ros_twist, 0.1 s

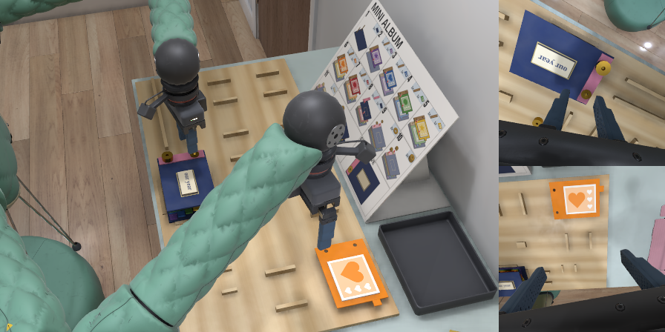R 624 -663 238, 0 0 -100, 0 -100 0, 110. L 535 -287 111, 1 0 -100, -7 100 0, 36. Camera 290 -1255 1065, 25 64 -72, 92 -39 -2

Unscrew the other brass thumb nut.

right_twist: {linear: {x: -0.001, y: -0.001, z: 0.000}, angular: {x: 0.00, y: 0.00, z: 0.00}}
right_gripper: {position: 0.110}
left_twist: {linear: {x: -0.125, y: 0.060, z: -0.003}, angular: {x: -0.03, y: 0.01, z: -0.93}}
left_gripper: {position: 0.036}
